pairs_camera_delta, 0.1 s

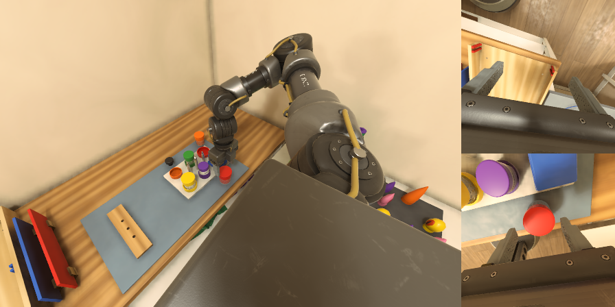R -25 53 702, 0 67 74, 65 -56 51, 72. L -508 475 77, 0 67 74, -58 60 -55, 110. Base. Head -54 48. Camera 1457, 0 -67 -74

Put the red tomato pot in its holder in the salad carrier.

R: position x=+1 y=+13 z=+14 | L: position x=+0 y=+0 z=+0 | base forward=+0 left=+0 turn_left=+0.0
